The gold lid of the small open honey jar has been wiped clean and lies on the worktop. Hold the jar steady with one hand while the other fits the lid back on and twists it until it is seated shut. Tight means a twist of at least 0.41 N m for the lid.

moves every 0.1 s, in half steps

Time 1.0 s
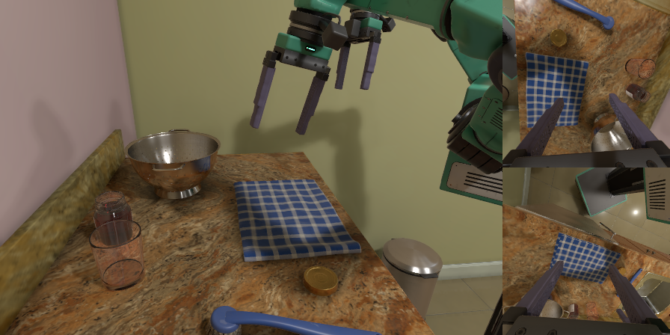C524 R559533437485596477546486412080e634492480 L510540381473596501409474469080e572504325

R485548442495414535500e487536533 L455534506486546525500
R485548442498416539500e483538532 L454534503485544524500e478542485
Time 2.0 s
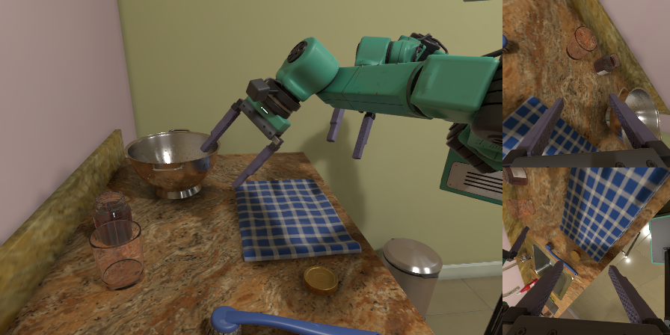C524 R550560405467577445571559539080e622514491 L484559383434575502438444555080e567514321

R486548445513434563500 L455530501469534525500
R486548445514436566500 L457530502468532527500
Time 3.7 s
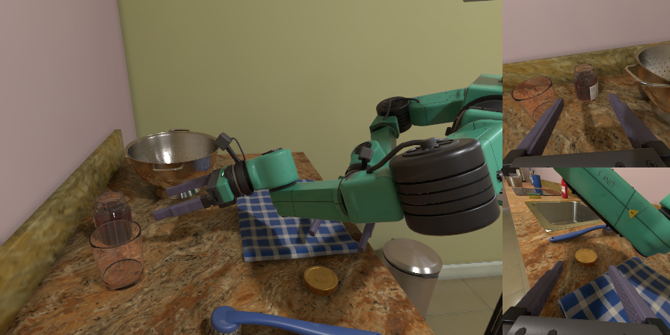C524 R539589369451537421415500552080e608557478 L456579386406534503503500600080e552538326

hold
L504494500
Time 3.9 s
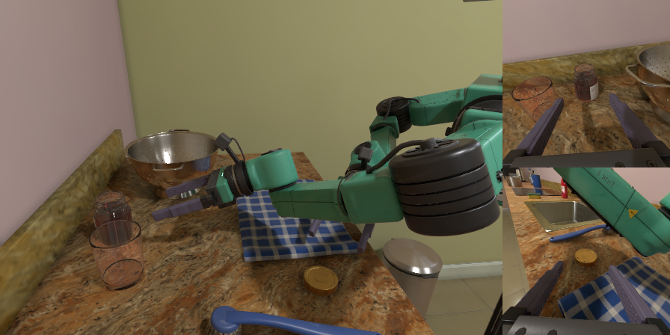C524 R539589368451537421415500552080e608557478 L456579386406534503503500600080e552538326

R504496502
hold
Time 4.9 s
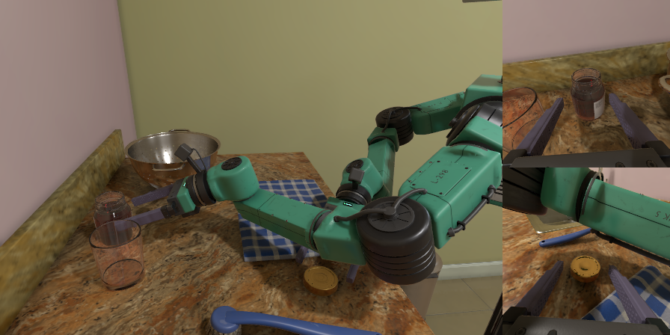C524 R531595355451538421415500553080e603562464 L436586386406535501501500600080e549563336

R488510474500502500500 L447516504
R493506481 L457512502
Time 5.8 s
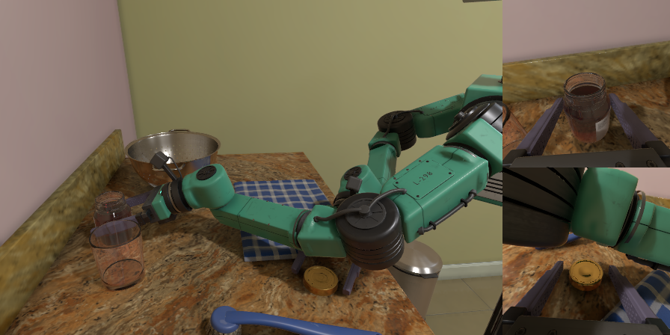C524 R529597352450537422416500554080e602563457 L426589386406534501501500600072e545568348

R502498501500500500460 L502498501500500500460
R504498500500500500460 L503498499500500500490
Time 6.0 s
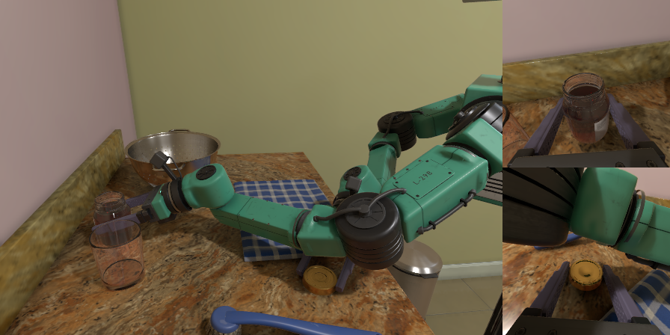C524 R529597352450537422416500554058e602563458 L426589386406534501501500600068e545568348

R503498499500500500490 L503498499500500500490
R502498501500500500490 L503498499500500500490
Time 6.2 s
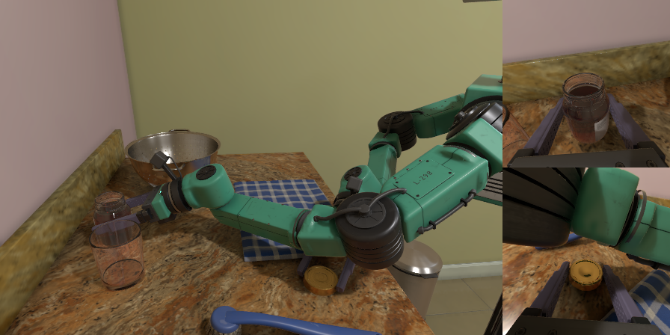C524 R529597352450537422416500554058e602563457 L426589386406534501501500600068e545568348

R502498501500500500490
hold
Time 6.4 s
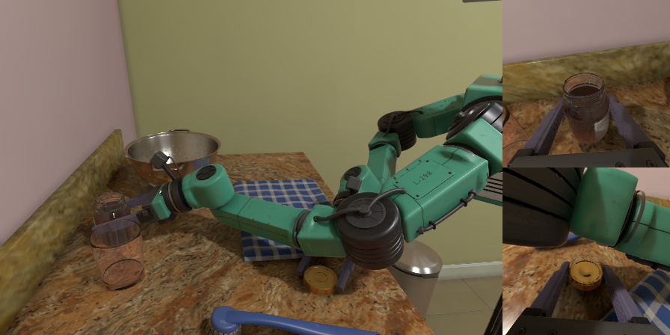C524 R529597352450537422416500554058e602563458 L426589386406534501501500600068e545568348

R503498499
hold
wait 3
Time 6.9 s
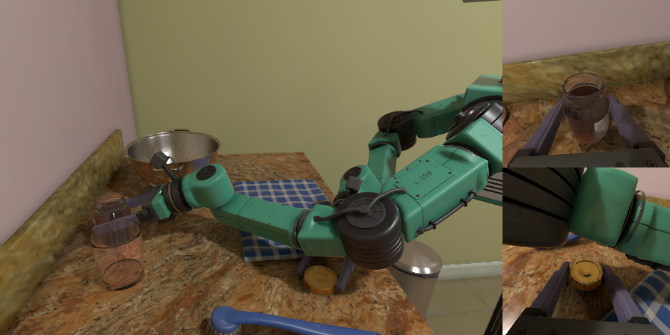C524 R529597352450537422416500554058e602563457 L426589386406534501501500600068e545568348

R505478513 L504474500
R505460531 L510450498
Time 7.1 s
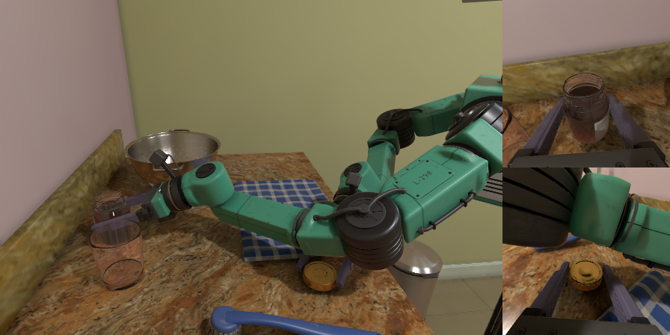C524 R529594354450537422416500554058e602562459 L426587386406535501501500600068e545567347

R511460558500502500500 L536432499
R517466583 L571432500
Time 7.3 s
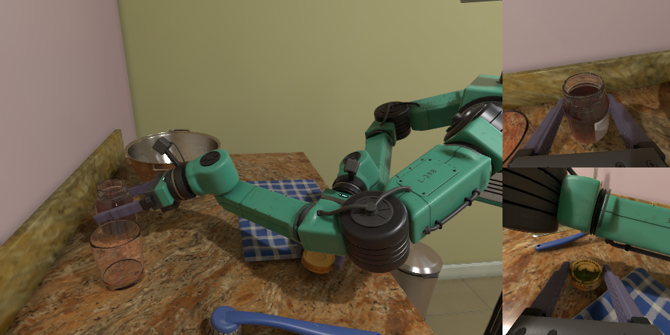C524 R530590361449538422416500555058e602558465 L430580386406535501501500600068e546564343

R521472598499504502500 L595444500
R521480602 L604458500
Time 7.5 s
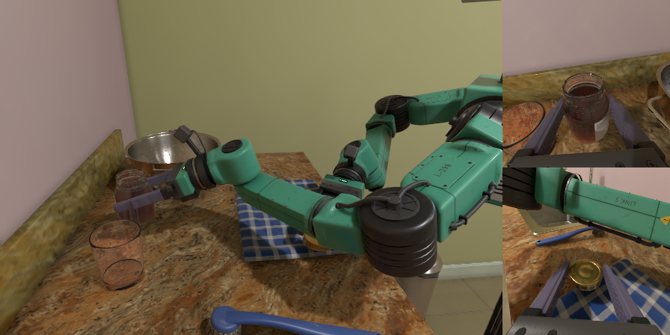C524 R532588372448537423417500556058e606555475 L441575386406534501502500600068e549559335

R519486601500504500500 L603468506502502501500
R516488598 L598472517502506501500
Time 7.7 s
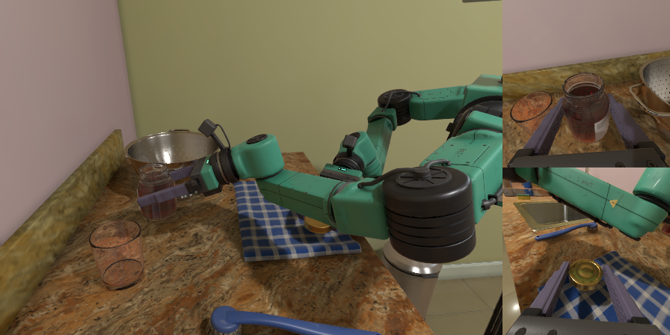C524 R533586383447537424418500557058e610553483 L452572387406534503503500600068e551547327

R515486600500504500500 L598478530500512500500e518368484
R517484605500504500500 L601482543500516500500e523404493
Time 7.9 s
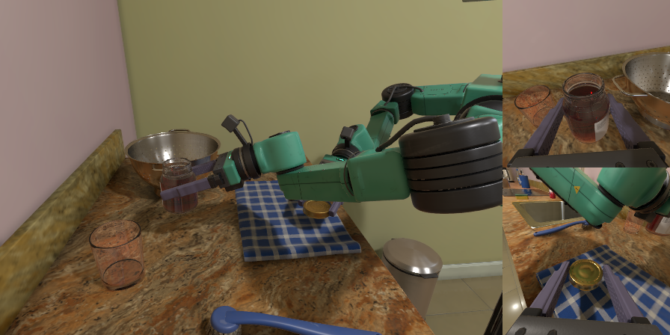C524 R535585394445537425419500559058e616550491 L462571390406534508508500600068e553531325

R517482607500504500500 L596484555500522500500e520444496
R515478606500504500500 L589492570500530500500e513470500
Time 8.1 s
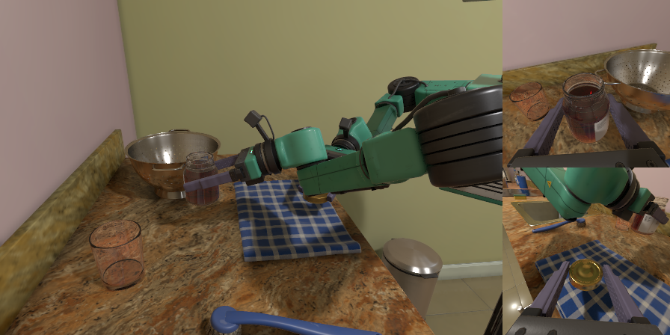C524 R536583406444537426420500560058e622545497 L472570397408534516517500598068e556524325

R512474603500504500500 L581496582500534500500
R510470602500504500500e553440529 L576500588500536500500
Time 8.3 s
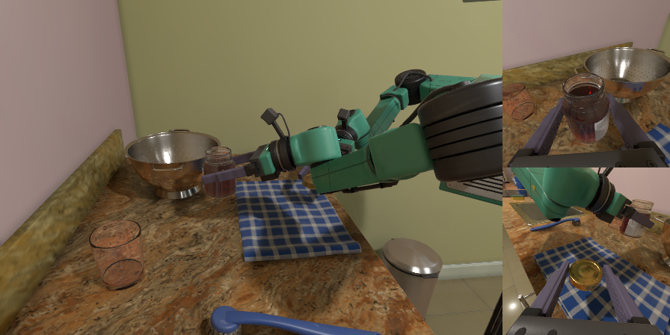C524 R537580417443537427421500562058e629541502 L480570406410535528530500595068e557523325

R508464603500506500500 L576498593502538501500
R506458602500506500500 L578498593502538501500
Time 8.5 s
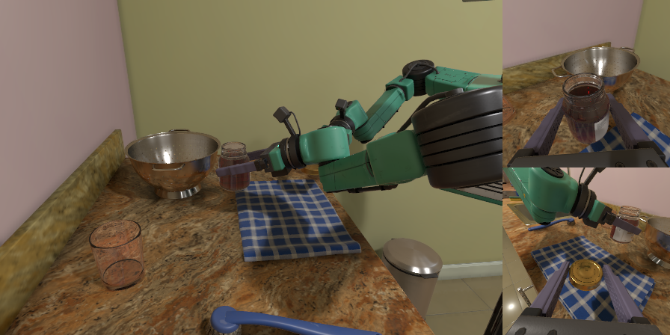C524 R538576428441537428423500563058e635534504 L488571416415535540543500590068e556524325

R504452601501506498500 L578498593499538502500
R501448598501506498500 L579500592500538500500
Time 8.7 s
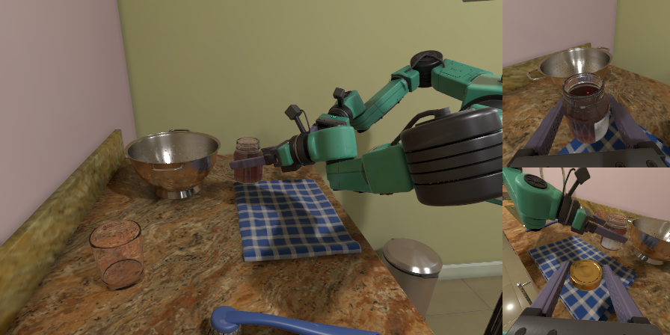C524 R538570439440537430424500565058e640527505 L496571426422535551555501584068e554530325

R498446594502506501500 L577500591502538501500
R497442591502506501500 L576500588502536501500e495648520
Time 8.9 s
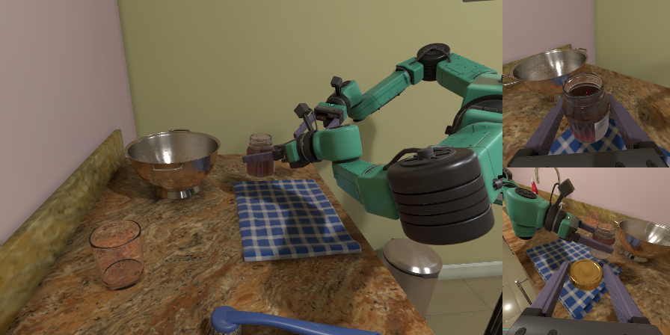C524 R537566447438537431425500566058e644522505 L502572434428535559563500577068e552541326

R497442582500506500500e522484499 L578498589502536501500e498634537
R497444573500506500500e517504506 L581496591502538501500
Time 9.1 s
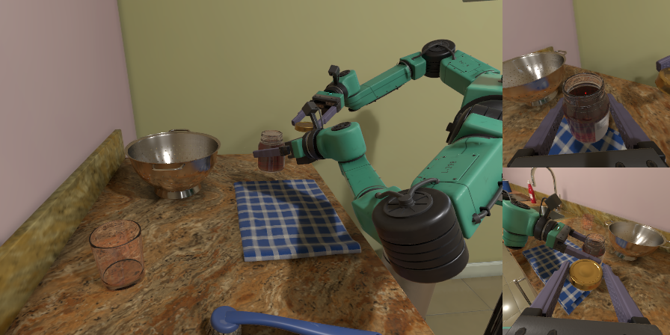C524 R537558458436538433427500569058e646519505 L512572446438535571575500566068e552556329

R499456559e511510505 L581498591502538501500
R500468542500502500500e503508503 L582500589502538501500
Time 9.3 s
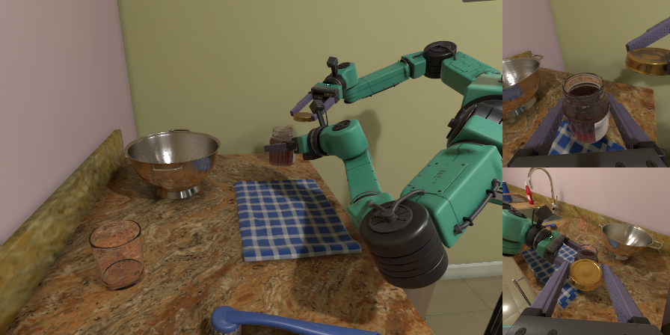C524 R536554464436538433428500569058e648520506 L521573456449535579584500555068e551564335

R501482522 L577500582502536501500
R501492507 L570498572502532501500
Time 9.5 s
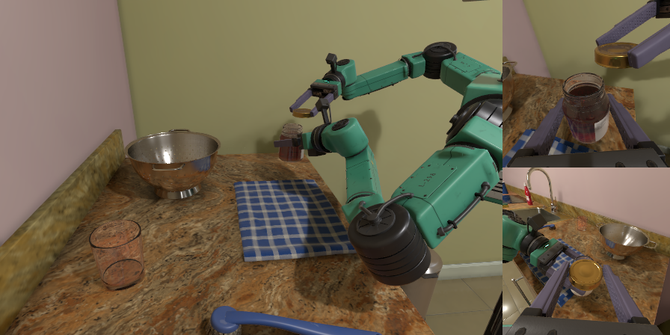C524 R536552466435538434428500570058e648521506 L527573463457534583589500546068e550569341

L557500557500526500500
L542498542500520500500
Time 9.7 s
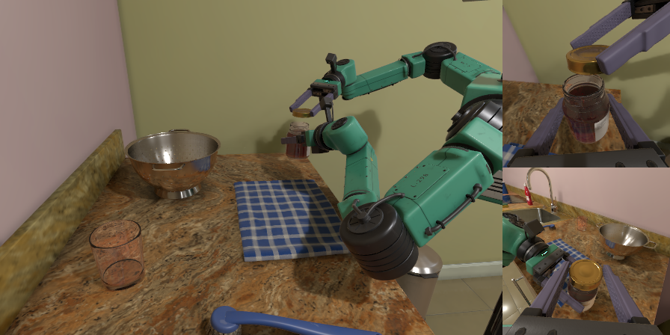C524 R536552466435538434428500570058e648521506 L534574471467535588594501535068e549572346

L525496523501512498500
hold
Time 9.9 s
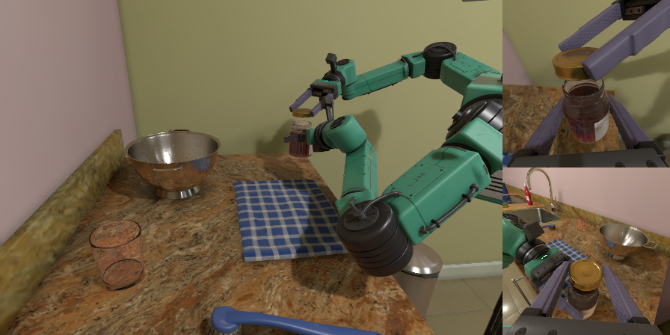C524 R536552466435538434428500570058e648521506 L536574473470535589595500532068e548572349

hold
L503496497502500501500
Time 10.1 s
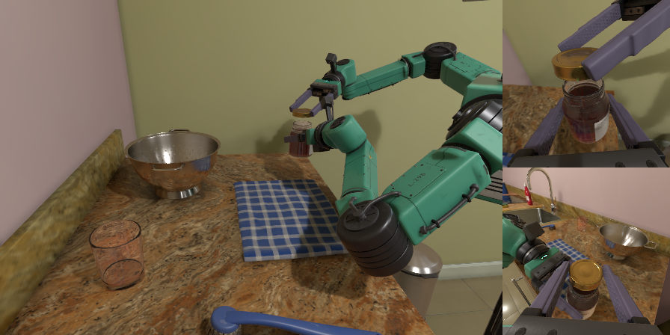C524 R536552466435538434428500570058e648521506 L536573473470535589595500532068e548572349

hold
hold
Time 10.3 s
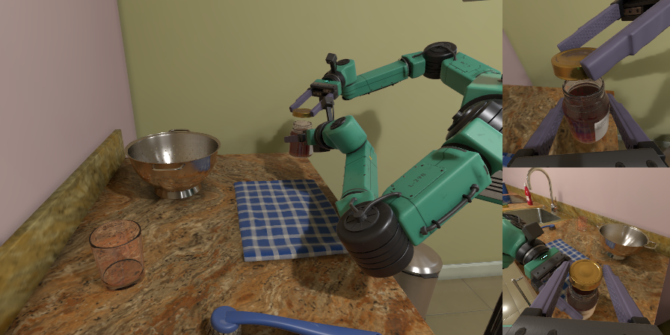C524 R536552466435538434428500570058e648521506 L536573473470534589595500532068e548572349

hold
hold
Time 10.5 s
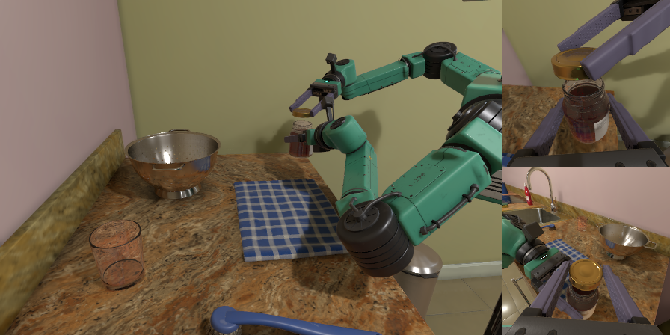C524 R536552466435538434428500570058e648521506 L536574473470534589595500532068e548572349

hold
R504498495
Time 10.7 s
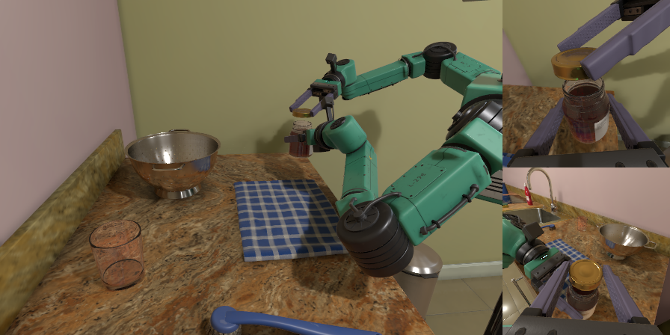C524 R536552466435538434428500570058e648521506 L536574473470534589595500532068e548572349

hold
hold
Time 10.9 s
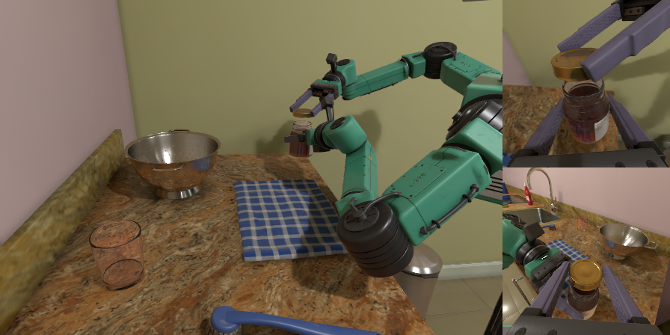C524 R536552466435538434428500570058e648521506 L536574473470534589595500532068e548572349

R503504499
R504510500
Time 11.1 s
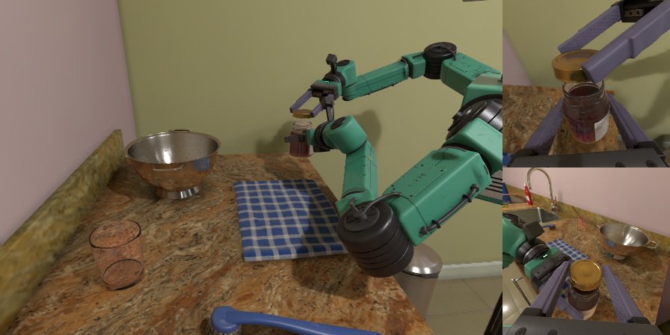C524 R536553466435538434428500570058e648521506 L536574473470534589595500532068e548572349

R504516500
R503520497
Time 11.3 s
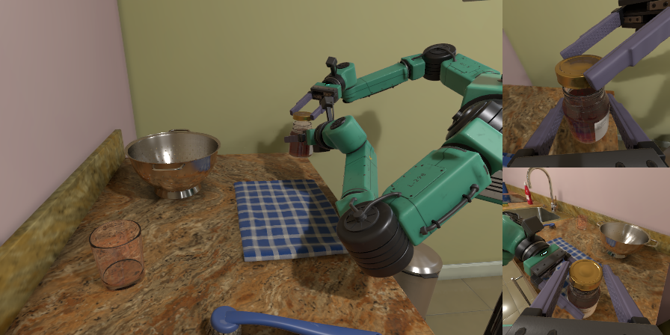C524 R536555466435538434428500570058e648522506 L536574473470534589595500532068e548572349

R503520497500488500500
R503514497500474500500
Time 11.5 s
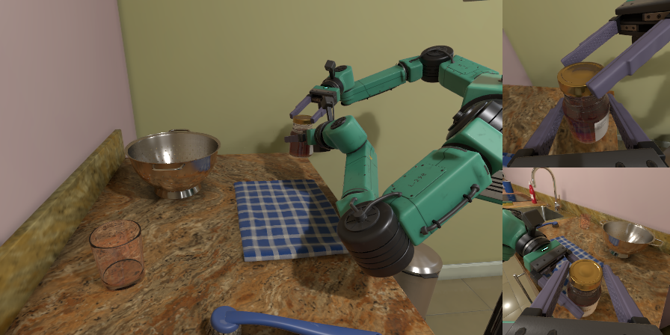C524 R537558466440538430424500565058e647523506 L536573473470534589595500532068e548572349

R503512497500466500500
R504510495500468500500
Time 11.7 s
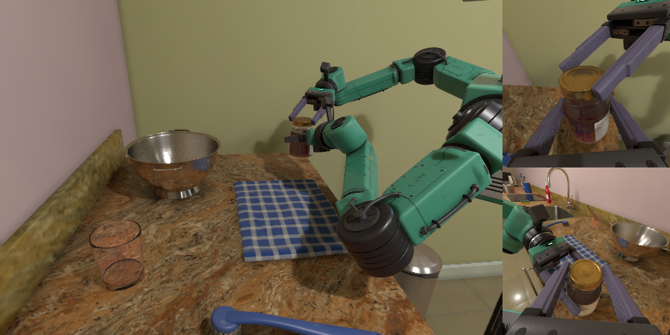C524 R537559466450537422416500554058e641525505 L536574473470534589595500532068e548572349

R504504495500480500500e462520491
hold
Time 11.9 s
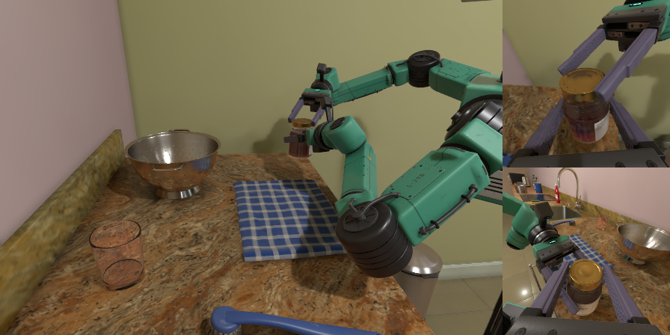C524 R537560465454538419413500549058e637527504 L536574473470534589595500532068e548573349

R505498498
hold
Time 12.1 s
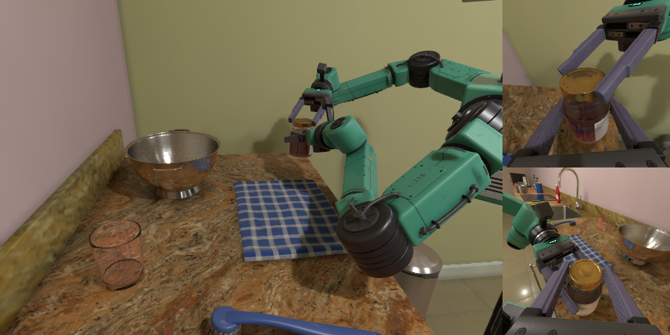C524 R537559465454537419413500549058e637527504 L536573473470534589595500532068e548573349

hold
hold
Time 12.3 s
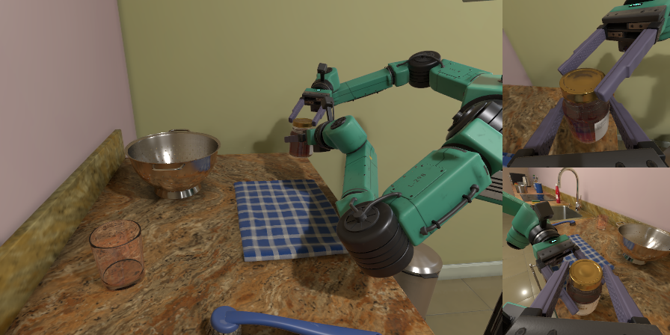C524 R537560466454537419413500550058e637527504 L536574473470534589595500532068e548573349

hold
R503498499
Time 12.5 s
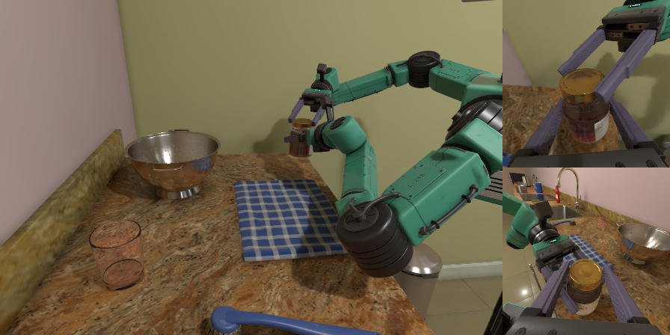C524 R537560466454538420413500550058e637527504 L536574473470534589595500532068e548573349

hold
hold
R503498499499500502522
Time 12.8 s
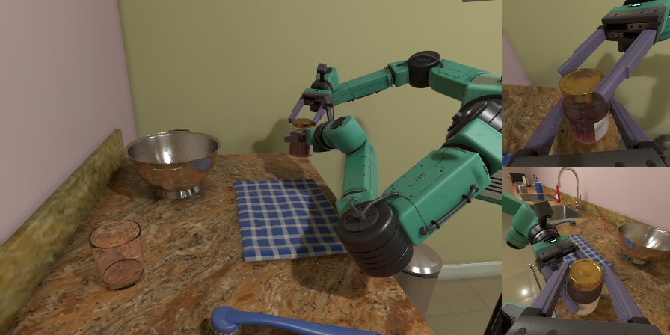C524 R537560466454538420413500550058e637527504 L536573473470534589595500532068e548573349

hold
hold
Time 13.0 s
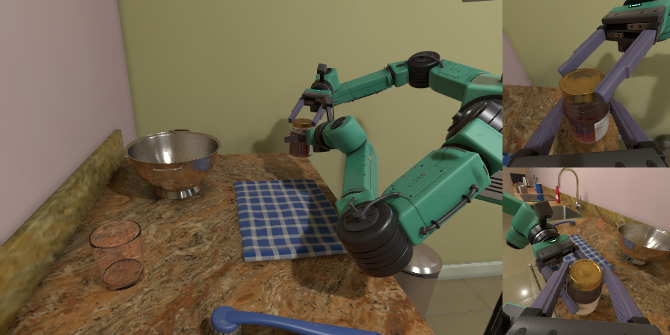C524 R537560466454537419413500550070e637527504 L536574473470534589595500532068e548573349

hold
R503498497503498499500
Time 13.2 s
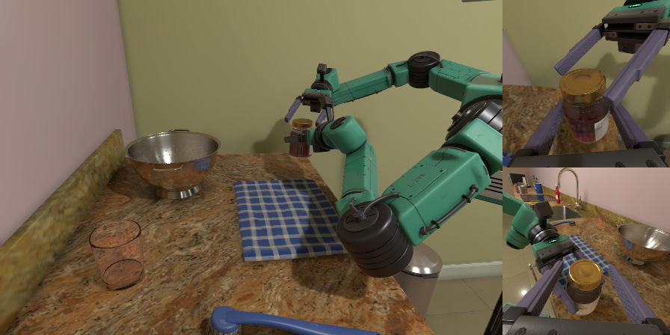C524 R537560466454537419413500550080e637528504 L536574473470534589595500532068e548573349

R502494496509494495500
R502492496518490491500
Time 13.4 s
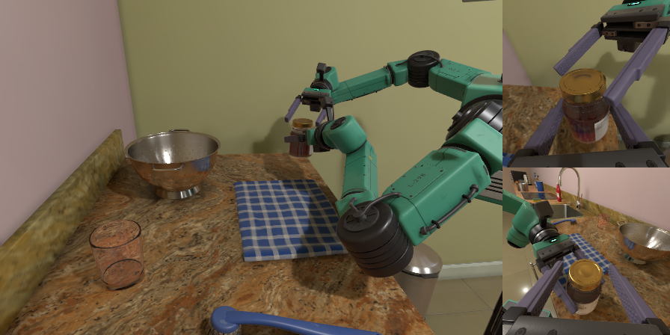C524 R537559466456540419412500548080e636526504 L536574473470534589595500532068e548573349

R503494499528484487500e457478474 L502496496
R504496500536478484500
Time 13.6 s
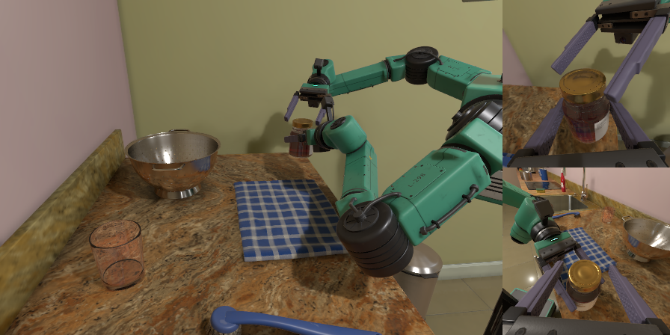C524 R537559466461547421410500544080e632524501 L536574473470534589595500532068e548573349

R504498500541476484500e439482456
R505498498544474485500
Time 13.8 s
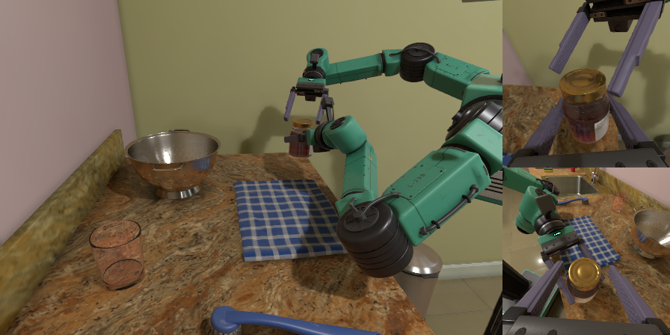C524 R537559466474563427406500534080e625521496 L536574473470534589595500532068e548573349

R506500501545472488500e436494444
R506500501544468490500
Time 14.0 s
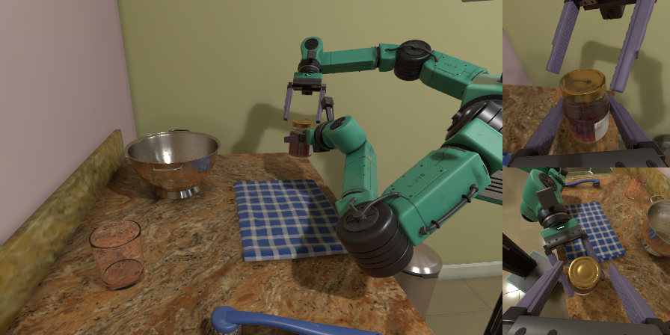C524 R537559466484576437403499524080e619520491 L536574473470534589595500532068e548572349

R506502501543464493500
R506502501544460496500
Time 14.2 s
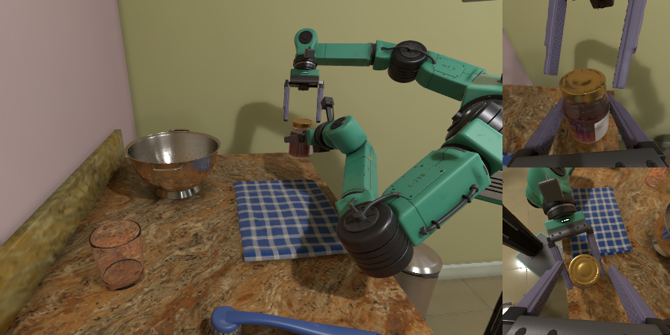C524 R537559467494586449401500510080e612520483 L536574473470534589595500532068e548573349

R506504501545460499500
R506504501545460503500
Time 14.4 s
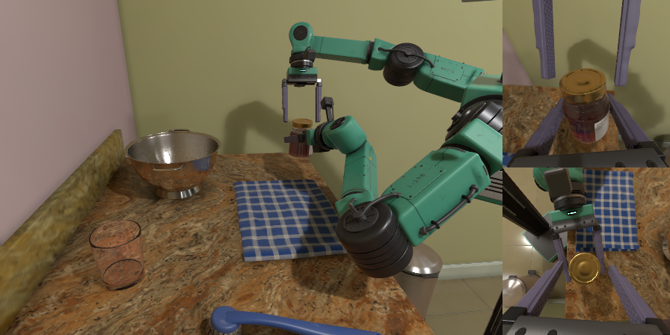C524 R537560467502593464400500495080e606521475 L536574473470534589595500532068e548573349

R507504503545458508500e502468477
R509504504543460511500e514458498
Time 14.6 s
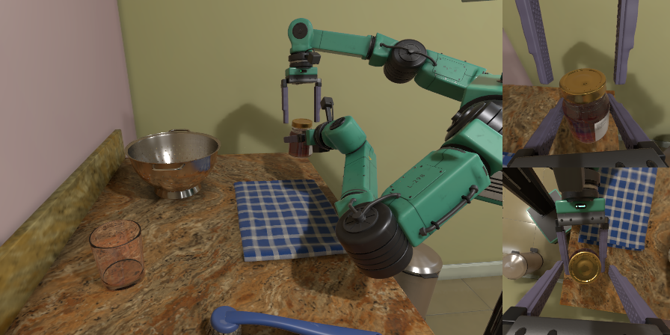C524 R537561467504598480402500479080e606518472 L536574472470534589595500532068e548572348

R507504503534466512500
R505502503524472509460
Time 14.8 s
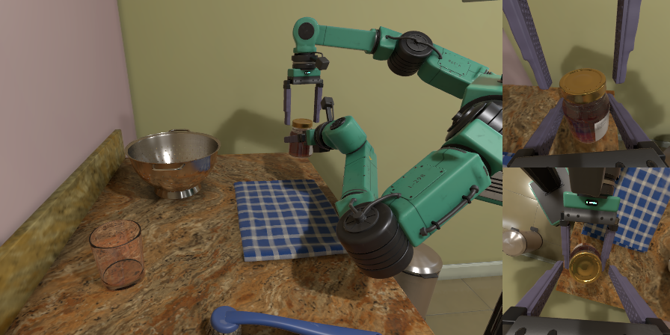C524 R538561467502600494406500466080e609513473 L536573473470534589595500532068e548573348

R504502502512484503460
R503500499504496502460
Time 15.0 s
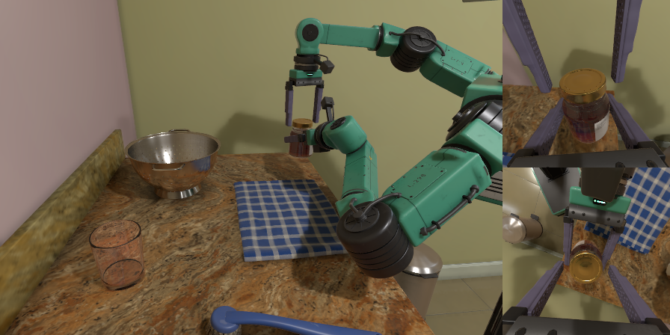C524 R538561468500600500409500459066e609511473 L536573473470534589595500532068e548573349

R503500499500500500460
R504498500499500502490
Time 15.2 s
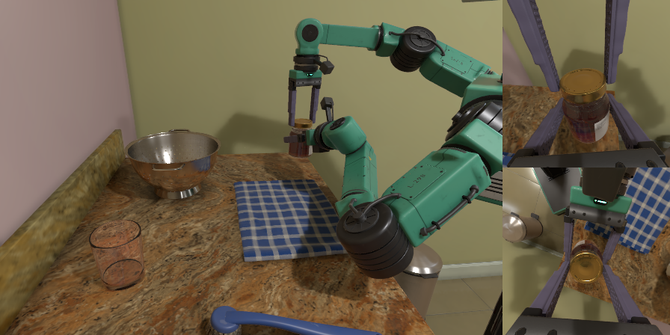C524 R537562468500600500409501459058e609511472 L536574473470534589595500532068e548573348

R504498500499500502490
R504498500499500502490
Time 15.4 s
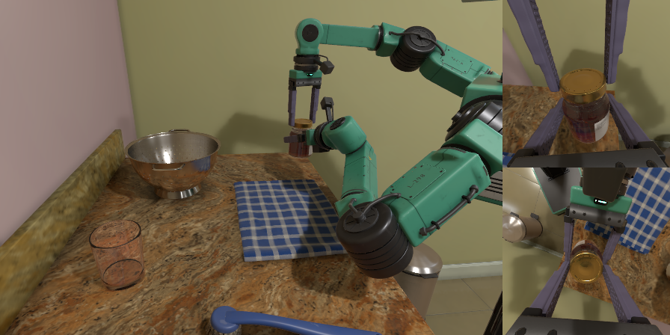C524 R537561468500600500409500459058e610511473 L536574473470534589595500532068e548573348

hold
hold
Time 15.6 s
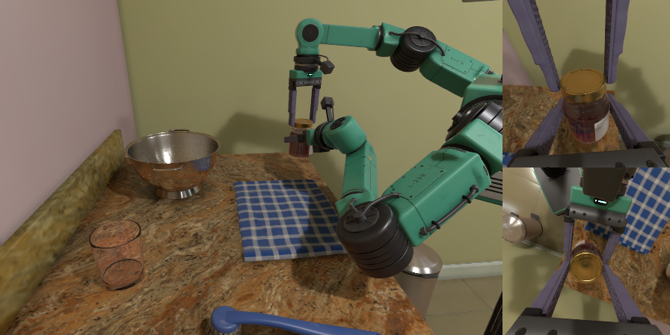C524 R538562468500600500409500459058e610511473 L536574473470534589595500532068e548573349

hold
hold
R503500499500504500500
